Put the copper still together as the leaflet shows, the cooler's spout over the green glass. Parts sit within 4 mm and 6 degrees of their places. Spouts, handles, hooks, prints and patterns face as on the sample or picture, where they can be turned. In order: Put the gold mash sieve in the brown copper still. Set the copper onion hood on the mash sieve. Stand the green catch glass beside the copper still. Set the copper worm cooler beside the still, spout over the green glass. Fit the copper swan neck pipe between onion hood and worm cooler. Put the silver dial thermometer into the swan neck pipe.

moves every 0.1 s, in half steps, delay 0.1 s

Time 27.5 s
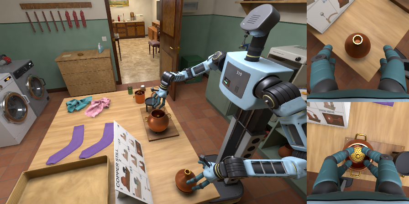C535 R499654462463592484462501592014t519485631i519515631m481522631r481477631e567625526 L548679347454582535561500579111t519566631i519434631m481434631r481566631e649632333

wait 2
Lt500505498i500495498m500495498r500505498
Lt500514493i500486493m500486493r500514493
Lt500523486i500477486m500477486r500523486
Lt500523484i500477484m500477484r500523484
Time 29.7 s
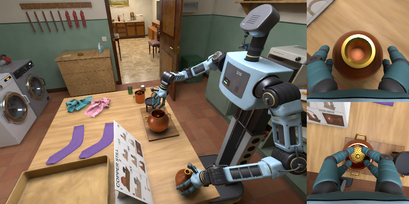C535 R499654462463592484462501592014t519485631i519515631m481522631r481477631e567625526 L538706354455582535561499580111t519573626i519430628m481430628r481570628e637642341

hold
L500500500
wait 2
Lt500495503i500505503m500505503r500495503
hold
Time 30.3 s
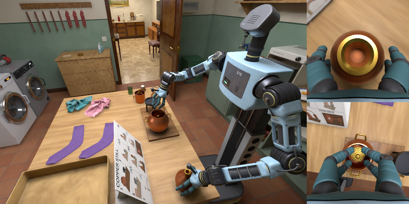C535 R499654462463592484462501592014t519485631i519515631m481522631r481477631e567625526 L538707354454582535560500580111t519576625i519424625m481424625r481576625e637642342

Lt500495503i500505503m500505503r500495503
Lt500496503i500505503m500505503r500495503
Lt500496503i500504503m500504503r500496503
Lt500495502i500505502m500505502r500495502
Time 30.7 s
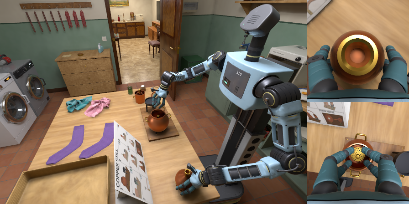C535 R499654462463592484462501592014t519485631i519515631m481522631r481477631e567625526 L538707354454582535560500580111t519570629i519430629m481430629r481570629e637642342

Lt500493501i500505502m500500499r500495502
Lt500494500i500506500m500499499r500499500
Lt500499500i500502501m500502501
Lt500492503i500516505m500518506r500485505
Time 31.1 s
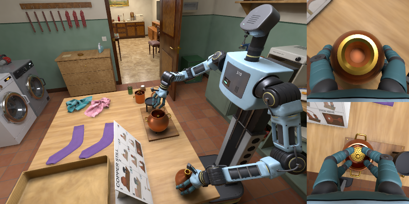C535 R499654462463592484462501592014t519485631i519515631m481522631r481477631e567625526 L538707354454582535560500580111t519563631i519435630m481430629r481568630e637642342

Lt500482504i500531506m500533507r500469506
Lt500474505i500542504m500542506r500458505
L502494501m500539505
L502480501
